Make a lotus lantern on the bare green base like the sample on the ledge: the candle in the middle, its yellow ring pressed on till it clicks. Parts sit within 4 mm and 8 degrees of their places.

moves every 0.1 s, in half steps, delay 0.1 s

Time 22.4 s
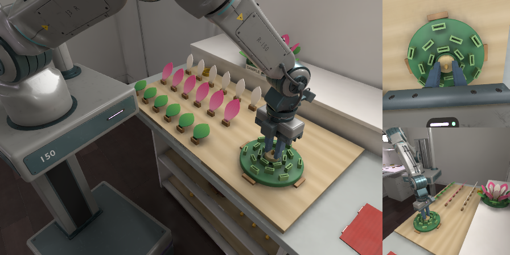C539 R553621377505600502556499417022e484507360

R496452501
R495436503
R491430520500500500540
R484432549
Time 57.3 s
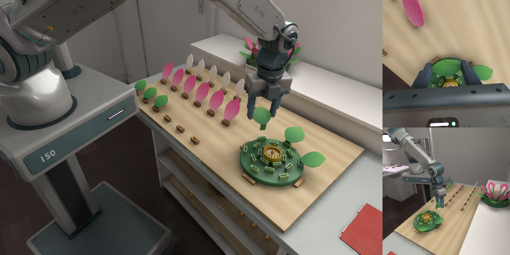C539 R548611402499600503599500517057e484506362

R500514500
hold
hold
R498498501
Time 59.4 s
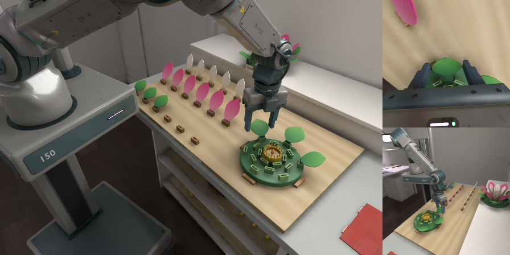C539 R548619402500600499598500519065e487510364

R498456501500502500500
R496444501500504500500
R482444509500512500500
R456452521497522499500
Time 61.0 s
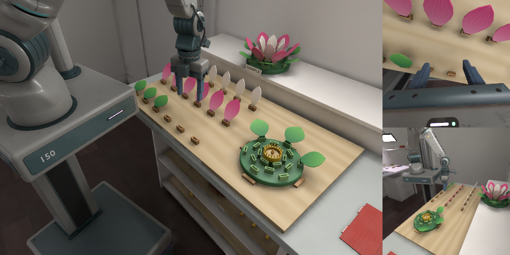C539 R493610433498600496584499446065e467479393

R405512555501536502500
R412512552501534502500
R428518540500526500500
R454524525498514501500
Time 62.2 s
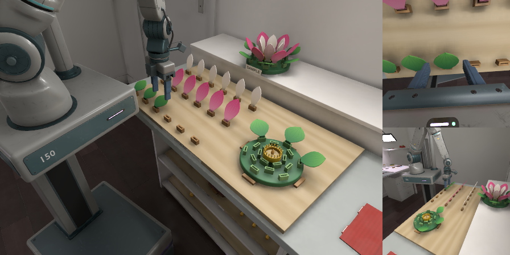C539 R469619447496600497564500423065e460480415

R499530498
R498524497
R499518498
R500510500
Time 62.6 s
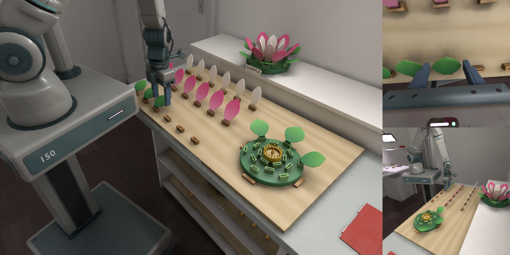C539 R469624447496600498564501423065e461483418

hold
hold
R500500500500500500496
hold
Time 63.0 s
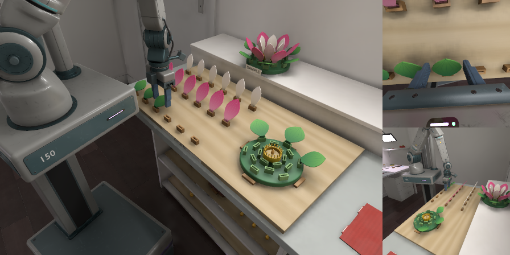C539 R469625447496600498564501423063e461483420

R500500500500500500496
hold
R499500498500500500496
hold
R499500498500500500496
hold
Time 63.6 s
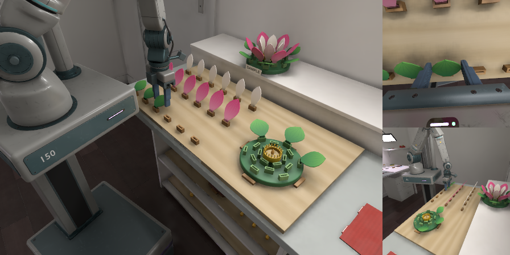C539 R469625447497600498564501423057e461483420

hold
R500480500
R500460500
R504436499500508500500
R509424496500520500500
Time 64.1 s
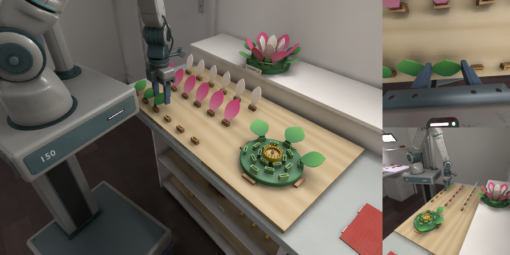C539 R469620447497600498564500423057e459478414

R522416483502532499500
R536420464502542499500
R556446442500548500500
R569476426500548500500
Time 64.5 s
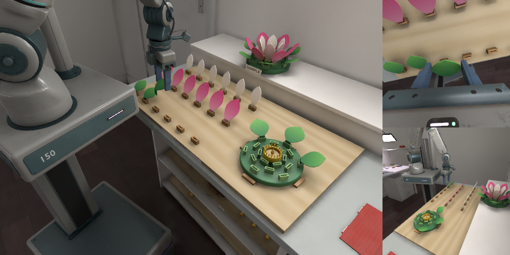C539 R474605443497600499547500412057e452471404

R577496417500548500500
R578500414501550497500e522504453
R579500413501550497500e521508455
R579502413499550498500e523510461
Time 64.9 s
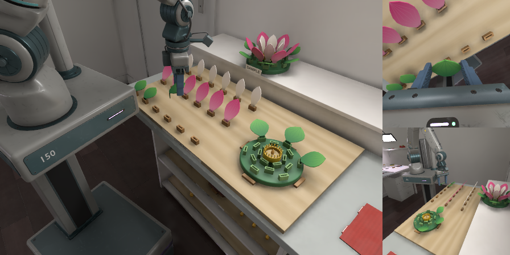C539 R491602425498600501509501400057e455470391

R578502414499550498500e521514467
R578502414498550497500e521514467
R578502414498550497500
R579500413498550497500
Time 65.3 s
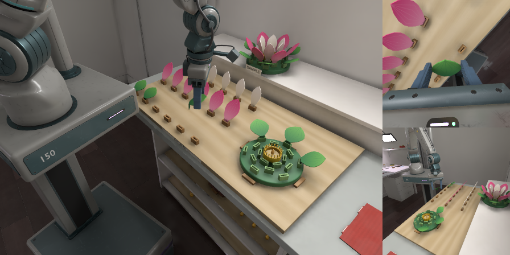C539 R505602409498600501478500402057e459472386

R579500413499550498500
R578500414499550498500
R578502414499548498500
R578502414498548497500
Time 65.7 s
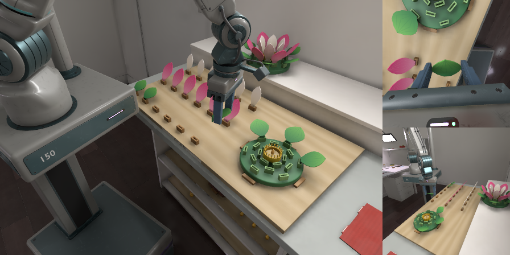C539 R523602389500600500441500419057e466479378

R578502414496550498500
R578502414496550498500
R578502414498550497500
R578502414498550497500
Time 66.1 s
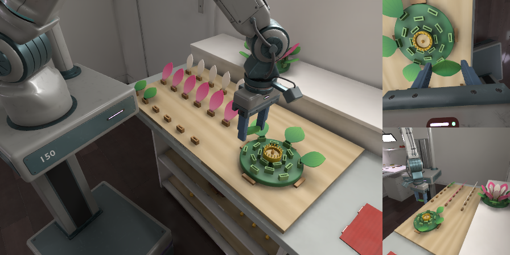C539 R537602373500600499419499441057e472485375

R576508415497548499500
R571518423497546499500
R551538443499536498500
R529550467499522498500
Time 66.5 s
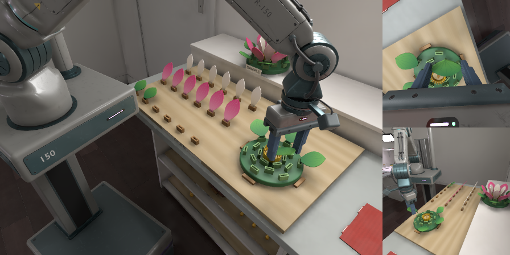C539 R553604356500600498404499472057e481497370

R513544487499510498500
R505530497
R500514500
hold
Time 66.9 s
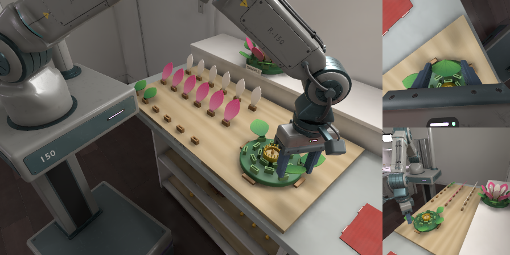C539 R557613351500600497401500483057e486506369

hold
hold
R500504500503500501500
R502510499506500498500
R502518499
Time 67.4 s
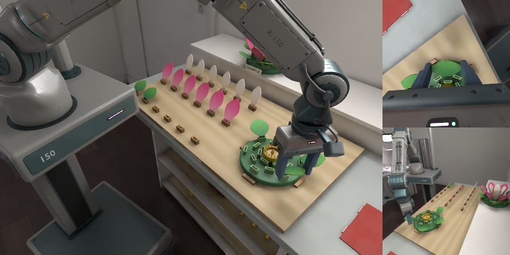C539 R557614352500600498402500483057e486506368

R500520500
R499522503
R499524503
hold
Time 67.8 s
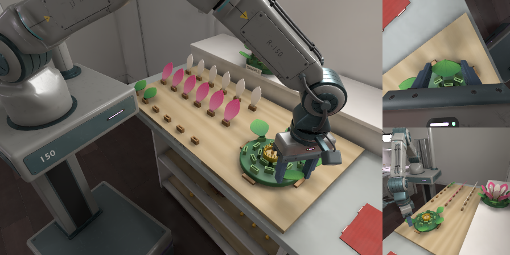C539 R557618352501600500401501483057e487509367

R500506500
hold
hold
R500500500500500500510
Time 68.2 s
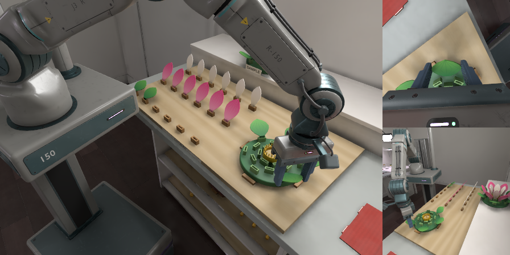C539 R557620352501600500401501483057e487509367

R500500500500500500508
hold
R500500500
R500490500
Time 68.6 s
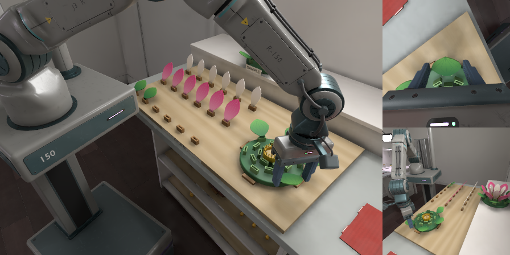C539 R557620352501600500401501483065e487509367

R498472501
R498452504500498500500
R494440506500494500500
R481440522501484502500
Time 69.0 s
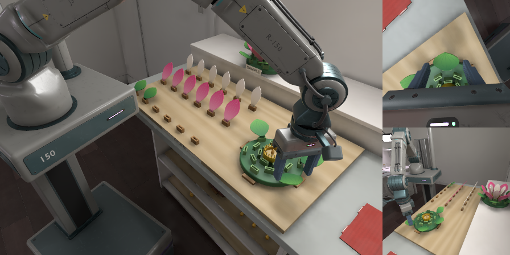C539 R557612352501600500402501481065e484504368

R457452547501472502500
R436472570501460502500
R426490581501454502500e459440517
R421504585501452502500
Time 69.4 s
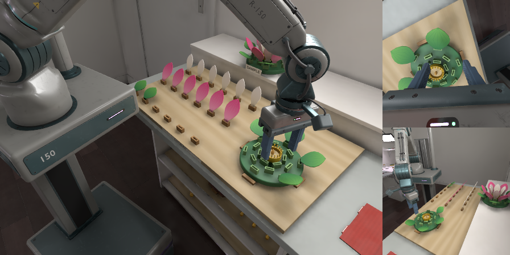C539 R545605365500600501410501457065e477491371

R420508586501452502500
R419508588501452502500
R420506590501452502500
R421506587502452503500
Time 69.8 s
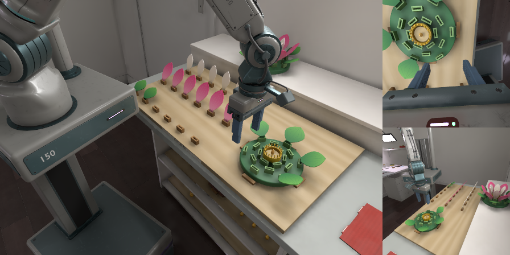C539 R529607383500600501430500429065e470483377

R421506587502450503500
R421508587501450502500
R419508588501452502500
R419508588501452502500
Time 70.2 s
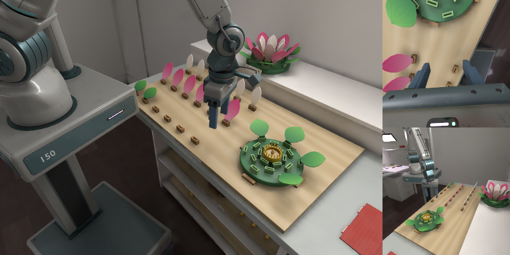C539 R514608399499600501455500410065e466479382

R420506586501452502500
R421506587501452502500
R421506587499452503500
R421508587499452503500
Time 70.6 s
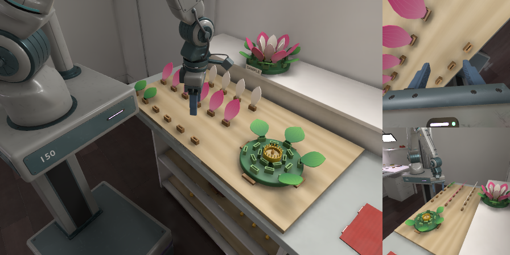C539 R496610419497600500493500400065e461475394

R421508587501452502500
R420508586501452502500
R421506587501452502500
R422506586498452501500
